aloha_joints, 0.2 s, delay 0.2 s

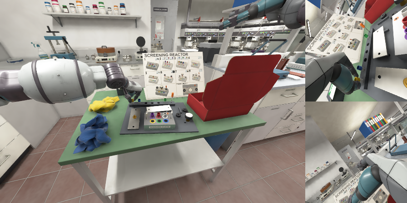R joints 80 60 8 134 -132 81 -77, 650 -363 452, 78 57 -26, 62 -75 24, 119, tips 21 -14 152, 30 130 154, 6 130 155. L joints 134 35 -98 103 59 -53 20, 846 3 60, 37 20 -91, -59 81 -6, 2, tips 21 -41 153, 24 -73 155, 9 -54 87. Torso joints 284. Camera 264 -17 405, 83 -16 -54, -19 -98 0
[2.342, 0.608, -1.711, 1.795, 1.031, -0.924, 0.346, 0.02, 0.021, -0.041, 0.153, 0.024, -0.073, 0.155, 0.009, -0.054, 0.087, 1.394, 1.045, 0.144, 2.339, -2.307, 1.411, -1.337, 1.00, 0.021, -0.014, 0.152, 0.030, 0.130, 0.154, 0.006, 0.130, 0.155, 0.284]

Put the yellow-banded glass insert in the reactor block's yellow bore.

[2.354, 0.607, -1.712, 1.795, 1.042, -0.926, 0.343, 0.00, 0.022, -0.052, 0.150, 0.026, -0.061, 0.151, 0.009, -0.054, 0.081, 1.396, 1.045, 0.144, 2.339, -2.305, 1.412, -1.336, 1.00, 0.021, -0.014, 0.152, 0.030, 0.130, 0.154, 0.006, 0.130, 0.155, 0.284]
